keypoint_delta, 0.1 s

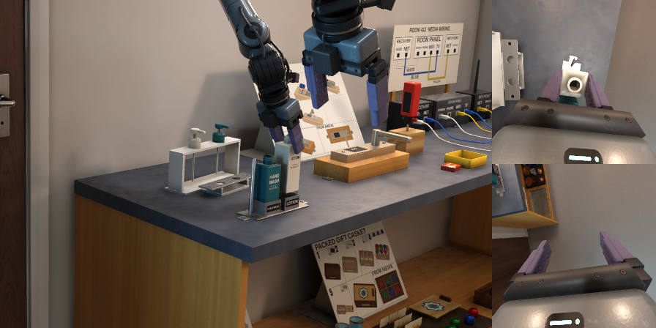R 161 202 1168, 23 90 37, 75 8 -66, 94. L 128 424 1876, 32 88 34, 72 0 -69, 45. Camera 580, 1 25 97, 100 -6 0

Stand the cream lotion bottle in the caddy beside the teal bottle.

R500500500500500500500500500 L500502500492500507506500493
